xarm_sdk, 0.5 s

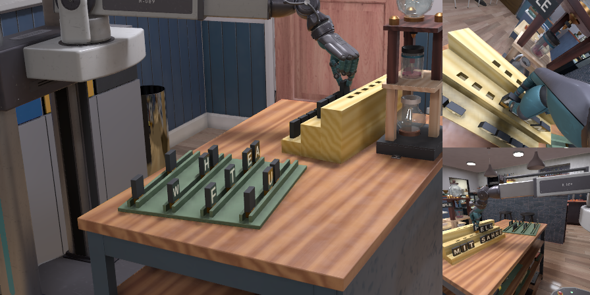R 768 168 153, -3 0 -100, 98 -19 -3, 0, tips 15 39 121, 16 62 122, 7 32 71, -8 29 64, -17 31 56. Camera 1322 -1745 664, -42 85 -33, 90 42 -5
arm.set_servo_cartesian([768.2, 168.0, 153.0, -178.1, 0.5, 78.8])
arm.set_gripper_position(0)
arm.move_thumb(15.1, 39.1, 121.3)
arm.move_index(15.8, 61.9, 122.1)
arm.move_middle(6.9, 32.3, 70.8)
arm.move_ring(-7.8, 29.0, 64.1)
arm.move_little(-17.1, 31.2, 56.5)

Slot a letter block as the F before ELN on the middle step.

arm.set_servo_cartesian([769.2, 167.1, 150.7, -178.1, 0.5, 78.7])
arm.set_gripper_position(2)
arm.move_thumb(17.1, 52.1, 115.9)
arm.move_index(17.8, 48.2, 118.4)
arm.move_middle(6.9, 32.2, 70.5)
arm.move_ring(-8.0, 29.2, 62.7)
arm.move_little(-16.2, 31.0, 57.7)
